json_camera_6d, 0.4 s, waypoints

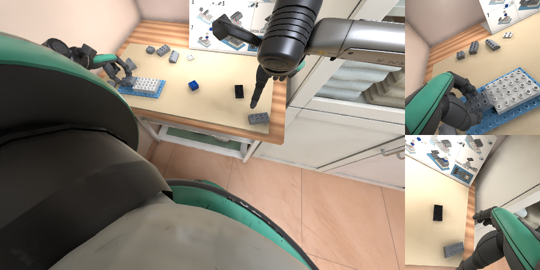R 162 -124 388, 8 44 90, 56 -76 32, 96, tips 15 -12 123, 21 106 124, 4 106 125, -13 107 122, -28 104 102. L -316 -230 603, 31 47 83, -23 88 -41, 28, tips 15 -24 125, 24 -66 126, 6 -67 125, -10 -41 66, -21 -39 59. Base. Camera 465, -8 -44 -90
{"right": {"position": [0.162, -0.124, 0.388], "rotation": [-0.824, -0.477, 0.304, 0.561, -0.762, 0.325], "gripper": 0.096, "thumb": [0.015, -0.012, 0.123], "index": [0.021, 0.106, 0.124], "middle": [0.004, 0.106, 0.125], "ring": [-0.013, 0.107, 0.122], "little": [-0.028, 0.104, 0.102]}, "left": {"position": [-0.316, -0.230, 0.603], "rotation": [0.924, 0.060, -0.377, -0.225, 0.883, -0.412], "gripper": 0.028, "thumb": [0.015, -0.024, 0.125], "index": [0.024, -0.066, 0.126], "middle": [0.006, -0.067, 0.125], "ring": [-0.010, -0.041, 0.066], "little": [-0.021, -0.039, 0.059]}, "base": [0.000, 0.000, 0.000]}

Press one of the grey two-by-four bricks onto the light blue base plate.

{"right": {"position": [0.162, -0.124, 0.388], "rotation": [-0.824, -0.477, 0.304, 0.561, -0.762, 0.325], "gripper": 0.096, "thumb": [0.015, -0.012, 0.123], "index": [0.021, 0.106, 0.124], "middle": [0.004, 0.106, 0.125], "ring": [-0.013, 0.107, 0.122], "little": [-0.028, 0.104, 0.102]}, "left": {"position": [-0.319, -0.232, 0.603], "rotation": [0.958, 0.110, -0.266, -0.217, 0.883, -0.416], "gripper": 0.010, "thumb": [0.020, -0.067, 0.105], "index": [0.021, -0.043, 0.117], "middle": [0.005, -0.048, 0.116], "ring": [-0.010, -0.040, 0.061], "little": [-0.020, -0.039, 0.055]}, "base": [0.000, 0.000, 0.000]}
